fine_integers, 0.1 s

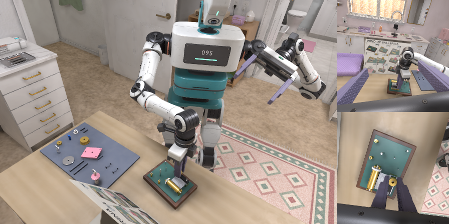R 576 -85 869, 0 0 -100, -88 47 0, 20. L 451 132 1192, 72 -63 -30, -56 -78 29, 128. Base. Camera 1086 -131 1562, -78 -2 -62, -7 100 6
57609,-8503,86863,-16108,26931,-11,1972,45056,13228,119167,21020,-4378,13723,12800,0,0,0

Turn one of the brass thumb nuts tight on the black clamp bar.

57620,-8505,86866,-15623,27214,-13,3472,45025,13225,119180,21018,-4380,13728,12800,-24,0,2
